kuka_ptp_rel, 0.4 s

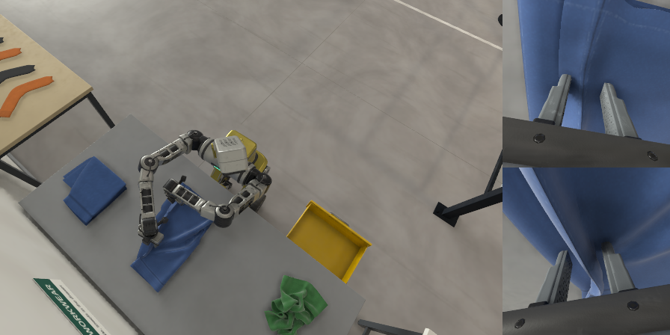R joints 111 11 -109 63 102 -77 41, 595 -66 829, 28 -2 -96, -13 99 -5, 36. L joints 114 -3 -96 88 114 -84 84, 348 -102 820, 0 0 -100, 8 100 0, 36. Torso joints 180. Base. Camera 540 399 2217, -38 -19 -91, -56 83 6

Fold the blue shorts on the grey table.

R: PTP_REL {A1 -0.04, A2 -0.03, A3 0.01, A4 -0.06, A5 0.01, A6 -0.02, A7 -0.05}
R: GRIP(0.0)
L: PTP_REL {A1 -0.06, A2 0.02, A3 0.06, A4 0.03, A5 -0.08, A6 -0.02, A7 -0.20}
L: GRIP(19.9)
